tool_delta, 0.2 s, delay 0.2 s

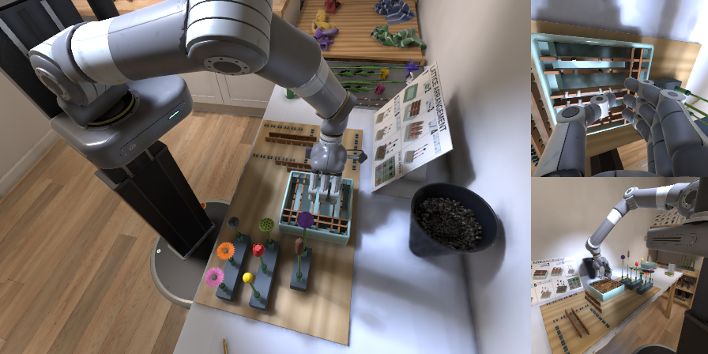R 110 704 439, -8 93 -35, -23 -36 -91, 12, tips 0 -19 176, 30 16 178, 0 17 179, -30 16 178. Base. Camera 835, -8 80 59, 100 10 0

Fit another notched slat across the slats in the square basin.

R465410470500500500500t500500500i500500500m500500500r500500500 B500500500
